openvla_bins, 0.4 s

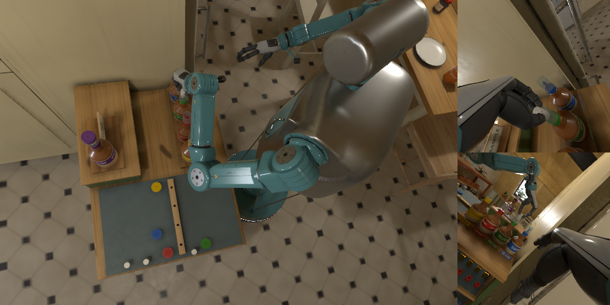R 91 -380 1179, -59 34 73, -78 0 -63, 96, tips 15 -12 123, 21 106 124, 4 106 125. L -169 -235 1054, -18 30 94, 67 74 -10, 14, tips 16 -29 124, 25 -56 126, 6 -60 126. Base. Camera 1194, 15 -30 -94

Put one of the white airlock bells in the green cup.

128 128 128 128 128 128 255 128 128 128 128 128 128 128 128 128 128 128 128 128 128 128 52 128 131 129 128 126 128 128 125 128 128 128 128
